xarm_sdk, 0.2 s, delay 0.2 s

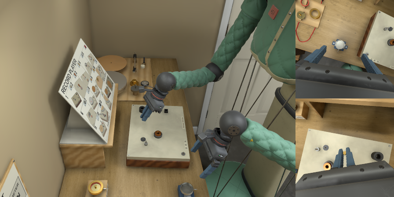R 680 19 954, 47 12 -88, 26 -97 1, 10. L 515 342 1008, 42 0 -91, 0 -100 0, 110. Base. Camera 819 925 1790, -13 -77 -62, -99 14 4
right.set_servo_cartesian([679.6, 18.8, 954.1, 179.2, -28.6, 15.5])
right.set_gripper_position(78)
left.set_servo_cartesian([514.9, 341.9, 1008.5, 179.9, -24.6, 0.1])
left.set_gripper_position(850)
base.move(0.0, 0.0, 0.0)

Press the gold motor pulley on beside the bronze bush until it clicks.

right.set_servo_cartesian([692.3, 100.5, 946.9, 179.9, -28.8, 20.8])
right.set_gripper_position(0)
left.set_servo_cartesian([515.1, 342.0, 1008.4, 179.9, -24.6, 0.1])
base.move(0.0, -0.1, 0.0)
